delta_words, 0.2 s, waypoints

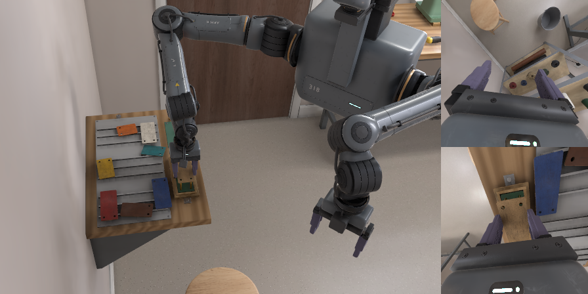R -61 1258 1127, 0 100 1, -98 0 -19, 53. L 299 918 640, 0 100 0, 83 0 -56, 94. Base. Camera 1331, 3 71 70, 100 -5 0

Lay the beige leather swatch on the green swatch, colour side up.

R down 6 close 4 B500500500
